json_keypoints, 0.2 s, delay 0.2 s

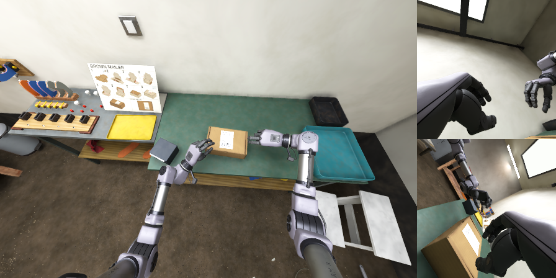R 588 -182 153, 40 46 -79, -19 89 42, 40, tips 15 20 124, 23 74 125, 5 74 125, -11 40 66, -27 37 59. L 520 37 167, 69 -69 -23, -31 1 -95, 28, tips 15 -25 124, 22 -69 125, 5 -68 125, -11 -40 66, -27 -38 59. Base. Head 8 62. Camera 224 9 803, 47 7 -88, 14 -99 0
{"right": {"points": [540.4, -237.2, 248.1, 593.8, -208.0, 140.5, 582.2, -155.1, 165.6], "thumb": [14.7, 19.6, 124.0], "index": [23.0, 74.3, 125.1], "middle": [5.0, 74.3, 125.0], "ring": [-11.3, 40.3, 65.9], "little": [-27.0, 37.3, 59.5]}, "left": {"points": [437.0, 119.8, 194.5, 512.3, 37.5, 144.0, 527.3, 37.2, 190.0], "thumb": [14.9, -25.0, 124.3], "index": [22.4, -68.7, 125.5], "middle": [5.0, -68.1, 125.1], "ring": [-11.3, -39.8, 65.8], "little": [-27.0, -37.6, 59.1]}, "base": [0.0, 0.0, 0.000], "head": [0.140, 1.082]}

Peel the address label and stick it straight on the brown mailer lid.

{"done": true}
